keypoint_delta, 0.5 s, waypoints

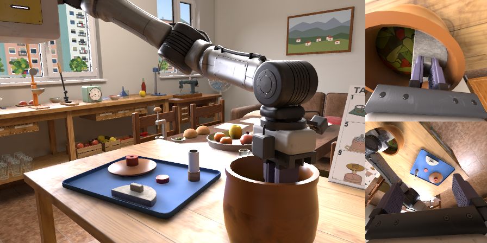R -124 -210 443, 8 99 10, -99 9 -13, 94. L 161 198 441, 0 100 0, 36 0 -93, 14. Camera 324, 0 18 98, 100 3 0

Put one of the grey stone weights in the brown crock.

R500500500 L500501500504500489496500511
